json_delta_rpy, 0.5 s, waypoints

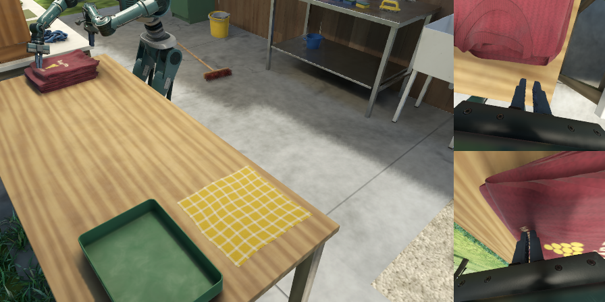R 671 -100 84, 35 38 -86, -93 8 -35, 4. L 334 -135 121, 20 0 -98, -3 -100 -1, 14. Base. Camera 1057 1982 926, -51 -59 -62, -76 65 0

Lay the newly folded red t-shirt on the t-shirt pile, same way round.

{"right": {"position": {"x": 7.1, "y": -0.7, "z": -1.2}, "rotation": {"roll": -0.1, "pitch": 0.1, "yaw": 0.0}, "grip": 0.07}, "left": {"position": {"x": 18.4, "y": 71.5, "z": 63.3}, "rotation": {"roll": 0.2, "pitch": 5.6, "yaw": 0.0}}, "base": {"forward": 0.0, "left": -0.1, "turn_left": 0.0}}
